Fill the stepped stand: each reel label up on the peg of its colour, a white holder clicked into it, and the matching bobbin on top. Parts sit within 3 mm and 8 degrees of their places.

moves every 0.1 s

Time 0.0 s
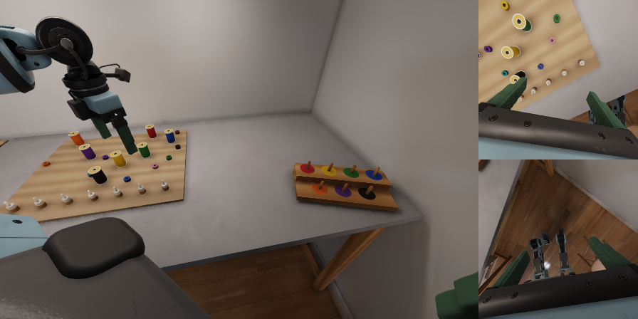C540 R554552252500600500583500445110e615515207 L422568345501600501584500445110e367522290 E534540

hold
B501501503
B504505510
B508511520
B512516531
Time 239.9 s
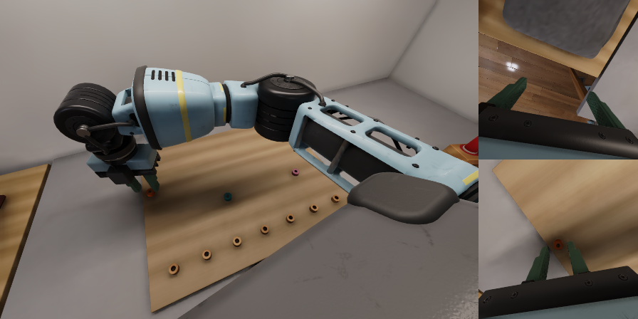C550 R441599308500600500600500507034e517551321 L361565214500600501586500551110e386521141 E470550

R500509500
R500517500
R500515500
R500507500
R501503500
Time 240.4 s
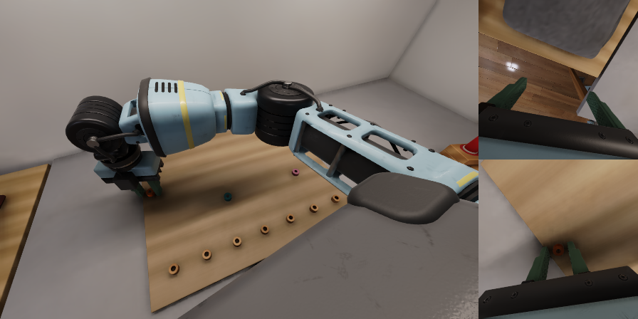C550 R441604307500600500600500507034e517553321 L361565214500600501586500551110e386521141 E470550

hold
hold
R500500500500500500466
hold
hold
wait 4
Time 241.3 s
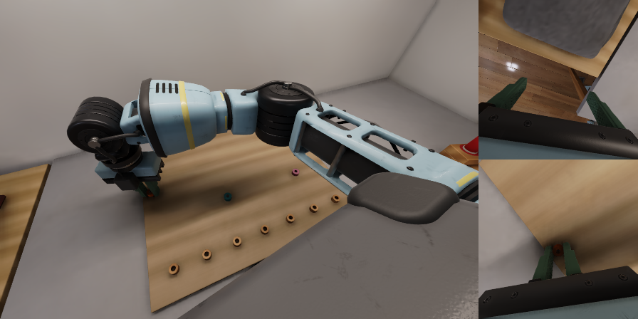C550 R441605308500600500600500507019e517554321 L361565214500600501586500551110e386521141 E470550

hold
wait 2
R500491500
R502483500
R513481502500502500500
R527484505500505500500
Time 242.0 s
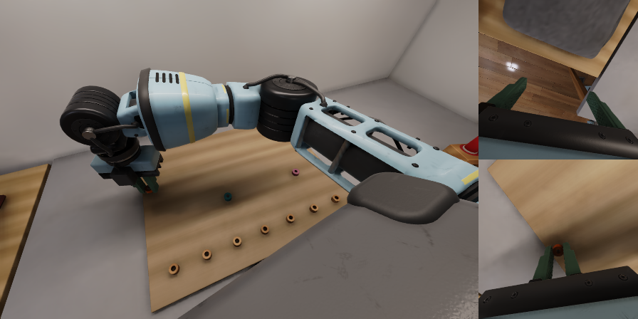C550 R443599308500600500600500506019e520551322 L361565214500600501586500551110e386521141 E470550

R541487507500506500500
R550490508500505500500
R553492508500505500500
R554494509499506499500
R554495509499506499500
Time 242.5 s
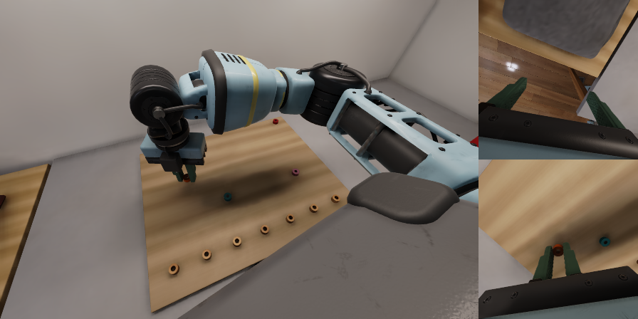C550 R469594312499600500600501496019e544550331 L361565214500600501586500551110e386521141 E470550

R554495509500506499500
R554494508500505499500
R554495508499505499500
R554495509499506500500e558495495
R554495509500506500500e557493490
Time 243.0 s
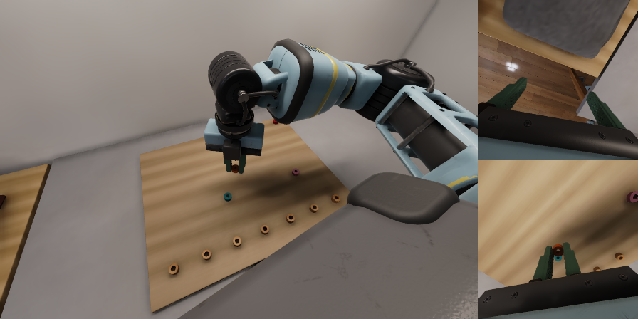C550 R498591317499600500599501485019e574549332 L361565214500600501586500551110e386521141 E470550

R554494509500505499500
R554495508500505499500
R554496508500506499500
R554495508500506500500
R554494507500506500500
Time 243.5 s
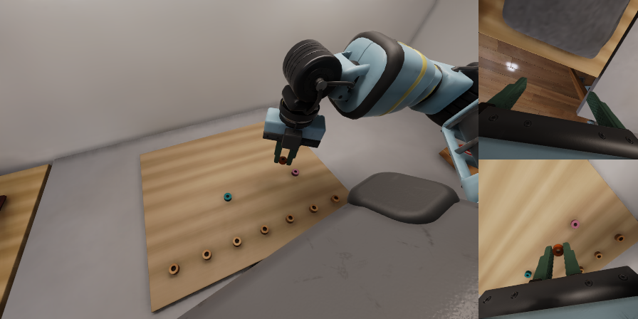C550 R527589322499600500597501475019e604547321 L361566214500600501586500551110e385521141 E470550

R554495506500506499500
R554495506500505499500
R554495505500505500500
R555495504500506500500
R555495503500506499500e533493452
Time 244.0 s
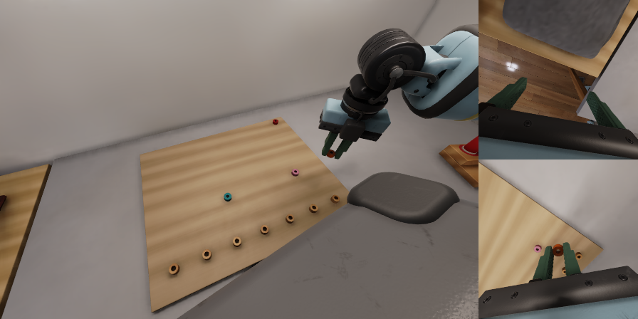C550 R556586325499600500594501465019e629543298 L361566214500600501586500551110e385521141 E470550

R554495503500505499500e527496453
R554495503500505499500e522497454
R554494502500506500500e518496454
R555495501500506500500e515498455
R555495500500506499500
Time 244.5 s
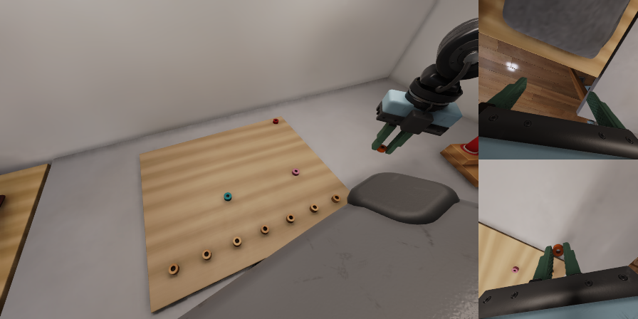C550 R586583326498600500589501455019e641540272 L361565214500600501586500551110e386521141 E470550

R554495500500506499500
R554495499500505499500
R554494499500505499500e503499473
R555494499500506500500e501495477
R555494499500506500500e500489479
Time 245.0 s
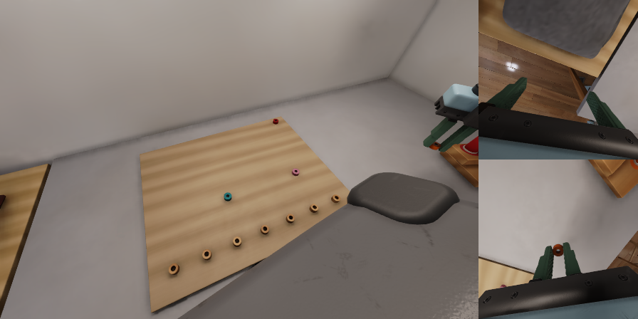C550 R616580326498600500584502446019e644538255 L361565214500600501586500551110e386521141 E470550

R555494499500505499500e500491483
R554494499500505499500
R554495500500506499500
R554494500500506499500
R554495499500506499500e500500502
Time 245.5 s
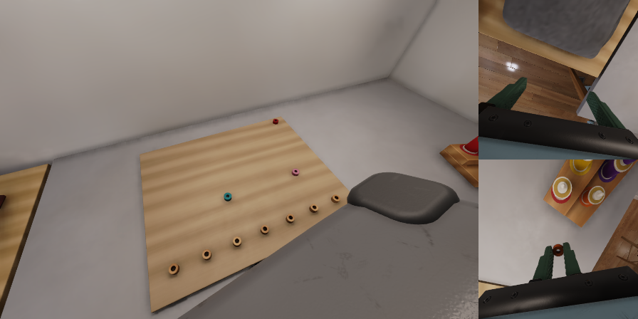C550 R645577326498600500578501438019e643535249 L361565214500600501586500551110e385521141 E470550

R554497499500506500500e500502506
R551502500500505500500e500502510
R545507500500505499500
R530512500500504499500
R515513501
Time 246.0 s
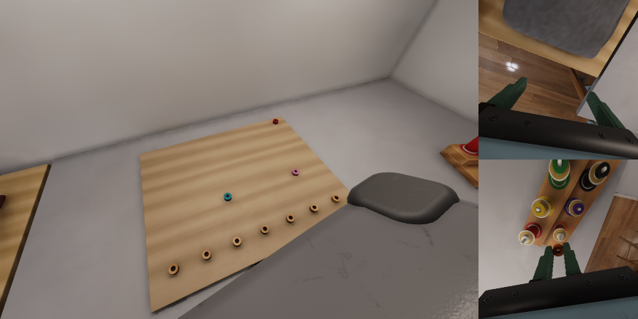C550 R670579325498600500572502430019e643536254 L361565214500600501586500551110e385521141 E470550

R505509501
R501504501
hold
hold
R500500500
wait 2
R500502501
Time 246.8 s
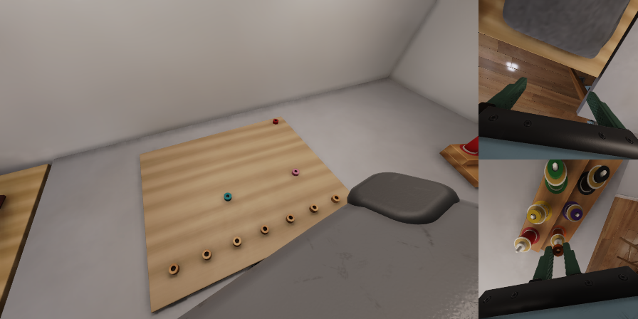C550 R671582326498600500572501430019e643536254 L361565214500600501586500551110e385521141 E470550

R500504501
R500506500
R500506500
R500506500
R500505500
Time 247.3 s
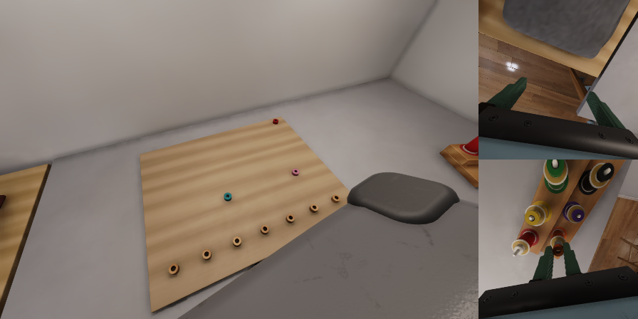C550 R671584326498600500572501430019e643537254 L361565214500600501586500551110e385521141 E470550

R500505500
R500506500
R500506500
R500505500
R500503500
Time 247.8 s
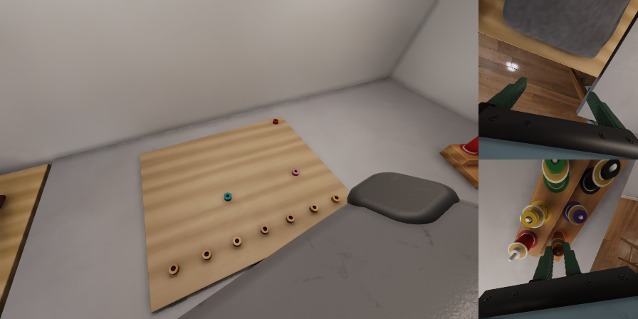C550 R671587326498600500572501430019e643537254 L361565214500600501586500551110e385521141 E470550

hold
hold
R500501500500500500515
hold
hold
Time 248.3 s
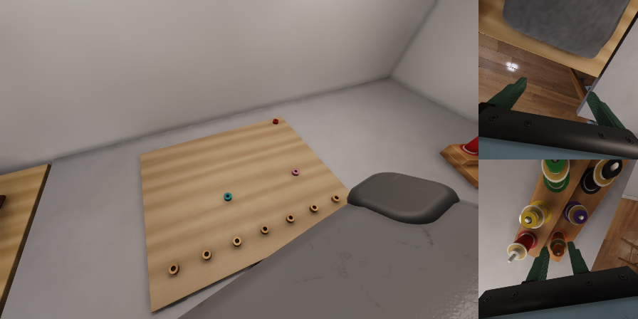C550 R671588326498600500572501430034e643537254 L361565214500600501586500551110e385521141 E470550

hold
R500495500
R500485500e500499502
R497475501e499496501
R489469504
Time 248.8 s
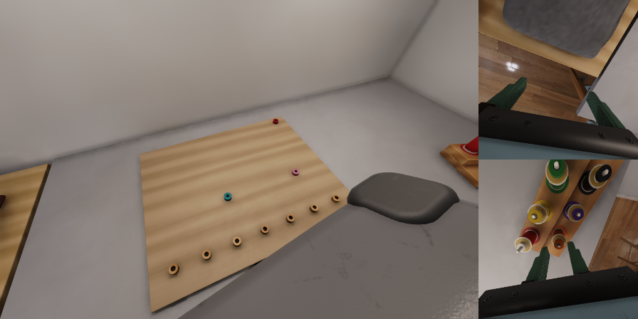C550 R670580326498600501572502430034e643536254 L361565214500600501586500551110e385521141 E470550

R478470509e498484504
R465479514e498485505
R455490518
R451499520
R450504520
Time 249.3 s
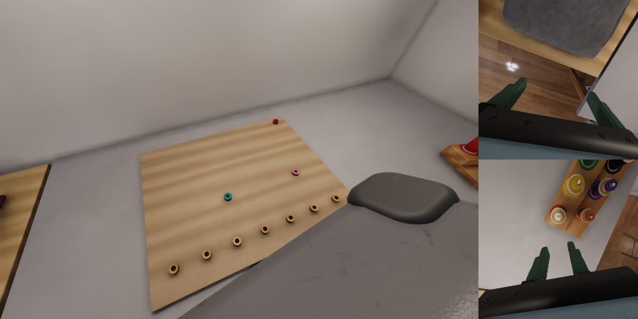C550 R649573334499600500572501430034e642531258 L361565214500600501586500551110e385521141 E470550

R450507519
R451508519e498506519
R451508519e497507523
R451508520e496507525
R451508519e495507526
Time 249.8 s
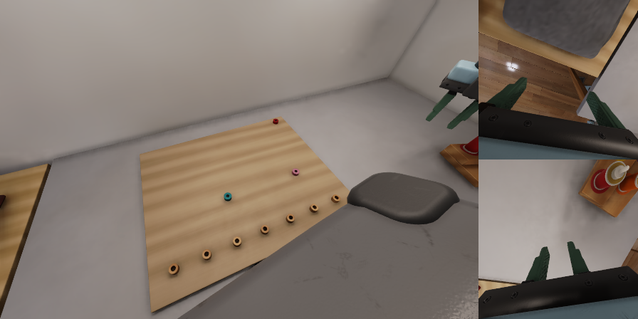C550 R622577344499600500572501430034e641533269 L361565214500600501586500551110e385521141 E470550

R451508519
R450508519
R450508519
R451509519
R452509520
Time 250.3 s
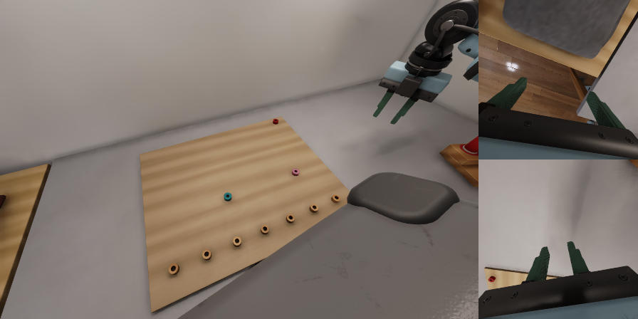C550 R595581354499600499572500430034e635538287 L361565214500600501586500551110e386521141 E470550

R451508519
R451508519
R451508519
R451508519e471512536
R451508519
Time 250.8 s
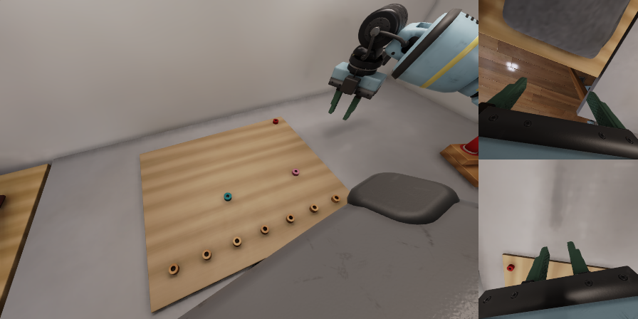C550 R568585365499600499572500430034e621546307 L361565214500600501586500551110e385521141 E470550

R451507519501500500500
R451509519
R451509519
R451511519
R453513518
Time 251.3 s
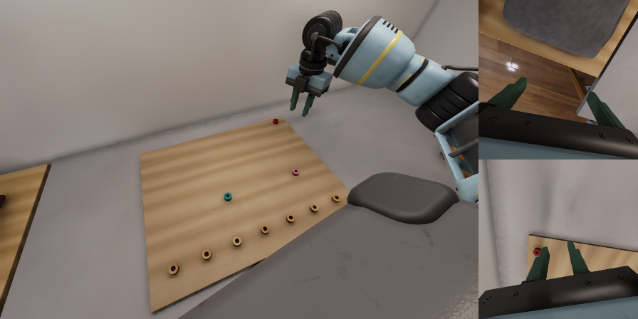C550 R542590375499600499572500430034e601551323 L361565214500600501586500551110e386521141 E470550

R458517517
R466519513
R479518508
R491513504
R498507501
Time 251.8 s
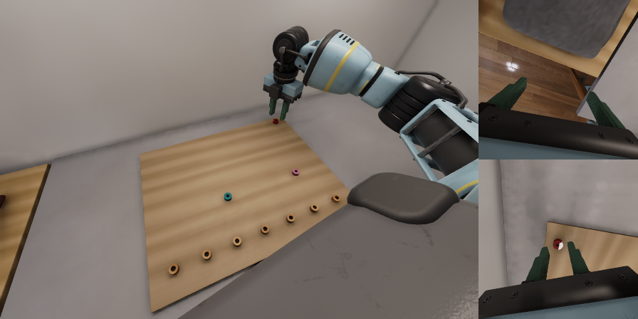C550 R529598379499600499572500430034e586555328 L361565214500600501586500551110e386521141 E470550

R500503500
hold
R500500500
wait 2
R500508500
R500516501
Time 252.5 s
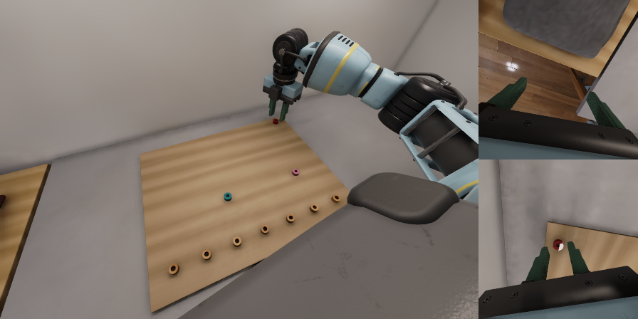C550 R529600380499600500572501430034e587556328 L361565214500600501586500551110e386521141 E470550

R501515501
R500508500
hold
hold
R500500500500500500466
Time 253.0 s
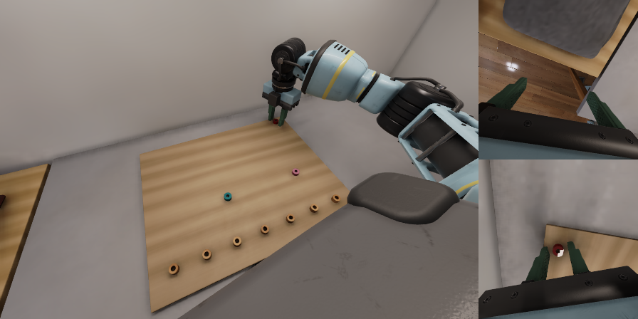C550 R529604380499600500572500430034e587558328 L361565214500600501586500551110e386521141 E470550

hold
hold
hold
hold
hold
R500491500
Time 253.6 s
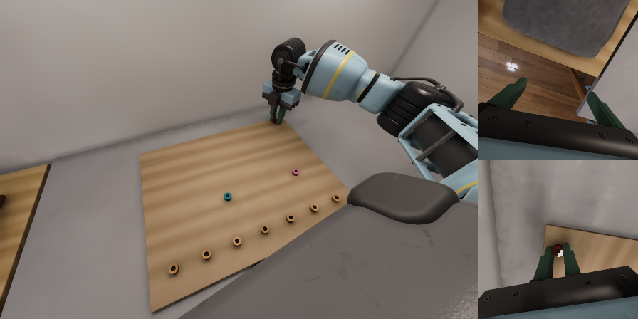C550 R529604380499600500572500430018e587558328 L361565214500600501586500551110e386521141 E470550

R502483500
R513480496
R527482492
R540483488
R548485485
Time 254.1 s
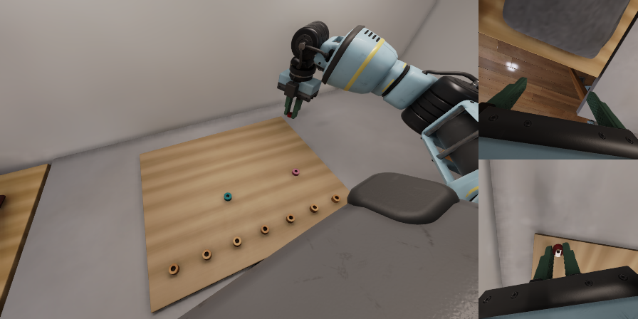C550 R542594376499600500572501430018e596554325 L361565214500600501586500551110e386521141 E470550

R552487484
R552488484
R552489484
R553488484
R553488484
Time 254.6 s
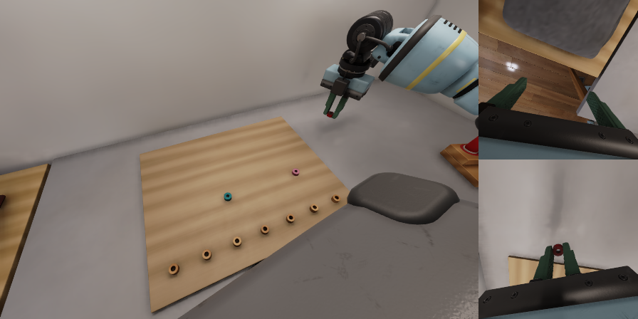C550 R568588368499600500572501430018e618548310 L361565214500600501586500551110e386521141 E470550

R552489484
R552489484
R552489484
R552488484
R552488484
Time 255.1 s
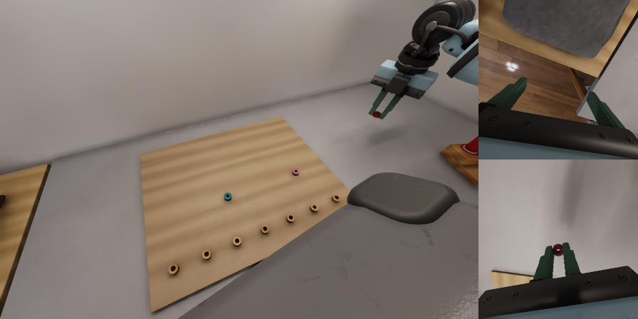C550 R599582359499600500572501430018e632540292 L361565214500600501586500551110e386521141 E470550

R553488484e515491470
R553489484
R552489484
R552489484
R552488484
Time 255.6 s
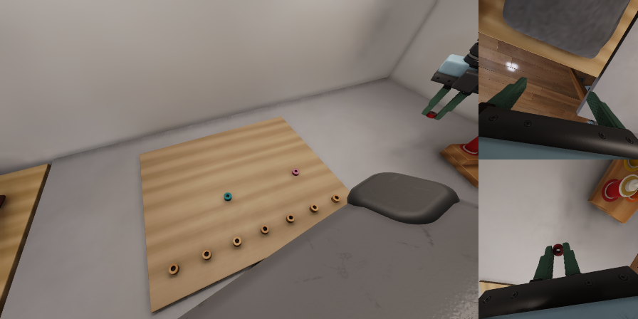C550 R628576350498600500572502430018e639535276 L361565214500600501586500551110e386521141 E470550

R553488484e505495482
R553490484e504498485
R552492484e503498488
R550497485e502498491
R546502486e501497492
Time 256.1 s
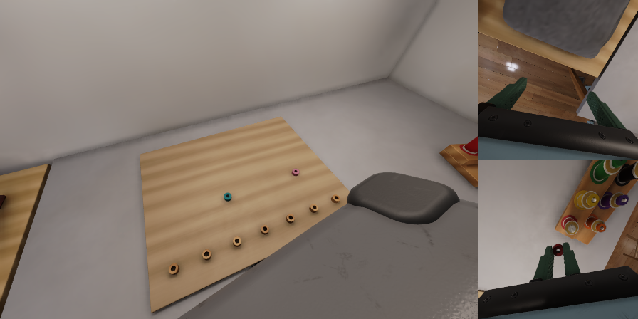C550 R656572342498600501572502430018e641533268 L361565214500600501586500551110e386521141 E470550

R531508490e501499495
R516510495e501502497
R506508498
R502504500
hold
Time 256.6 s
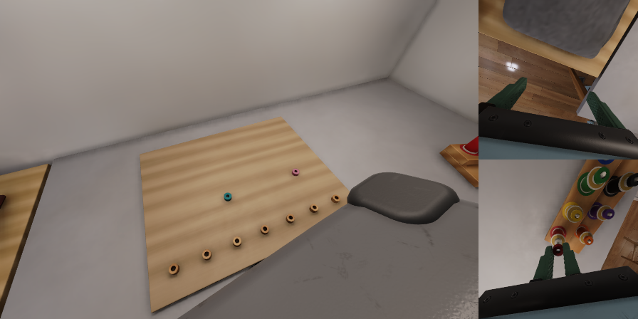C550 R662576340498600501572502430018e641534267 L361565214500600501586500551110e386521141 E470550

R500500500
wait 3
R500502500
R499504500
R499505500
R500505500
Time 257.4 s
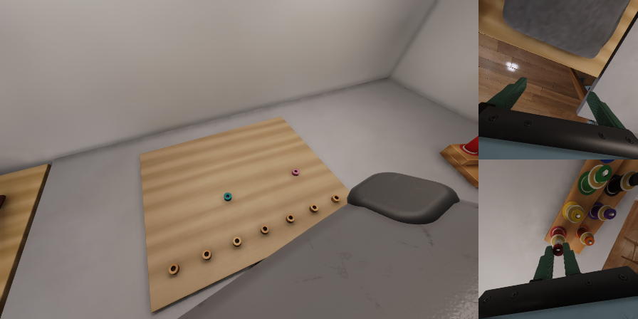C550 R662577340498600501572502430018e642534266 L361565214500600501586500551110e385521141 E470550

R500506500
R500506500
R500506500
R500506500
R500505500
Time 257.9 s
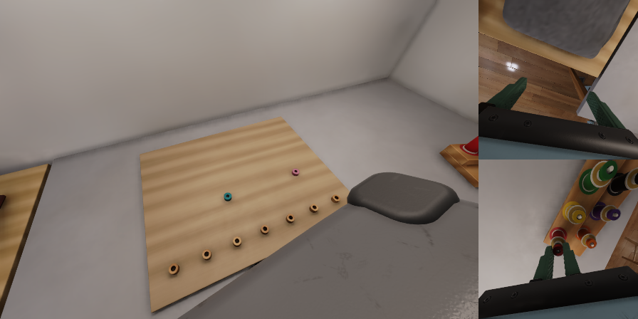C550 R662581340498600501572501430018e642534266 L361565214500600501586500551110e386521141 E470550

R500504500
R500504500
hold
hold
R500501500500500500516
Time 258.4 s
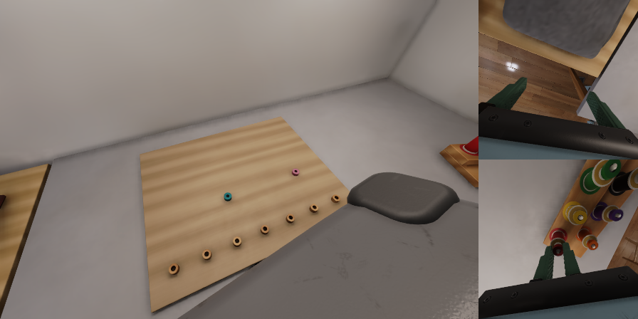C550 R662582340499600501572502430018e642534266 L361565214500600501586500551110e386521141 E470550

hold
hold
hold
R500499500
R500490500
R501479500
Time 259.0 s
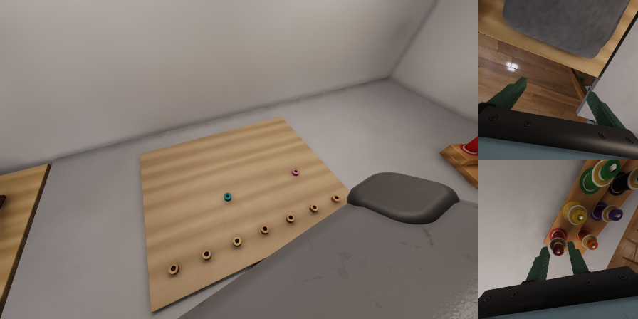C550 R662580340498600501572502430034e642534266 L361565214500600501586500551110e385521141 E470550

R507471493500501500500
R515467485500502500500
R520464479500503500500e498479491
R521463478499503500540e495471492
R520464480499503500540e494472495
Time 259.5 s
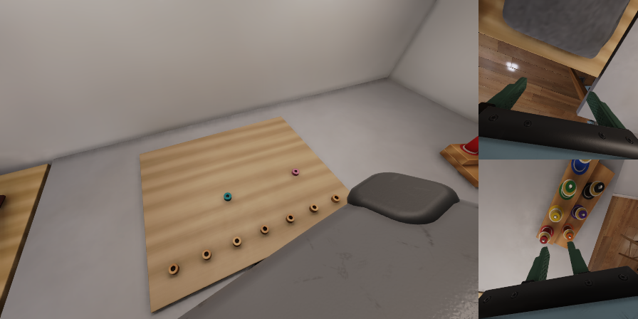C550 R670563332498600501569502427034e640525263 L361565214500600501586500551110e385521141 E470550

R518468482500503500540e494475496
R514476486500502500540e494481497
R509484491500501500540
R505492496500501500536
R503497498
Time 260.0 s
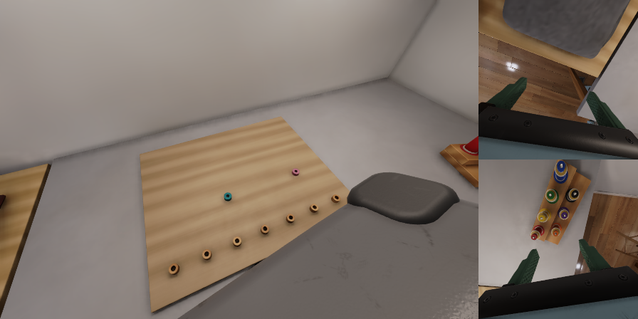C550 R677551326498600501566502425074e638517262 L361565214500600501586500551110e386521141 E470550

hold
hold
hold
hold
hold
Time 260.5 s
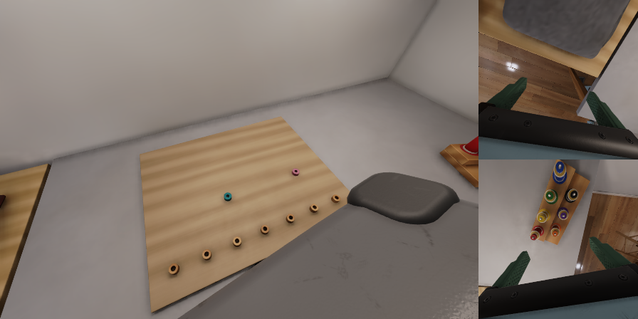C550 R677551326498600501566502425110e638517262 L361565214500600501586500551110e386521141 E470550

hold
hold
hold
hold
hold
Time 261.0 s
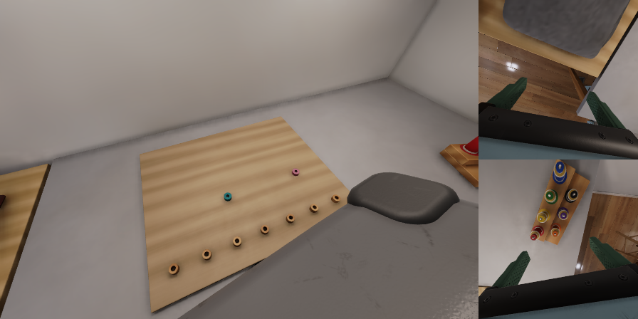C550 R677551326498600501566502425110e638517262 L361565214500600501586500551110e386521141 E470550

done
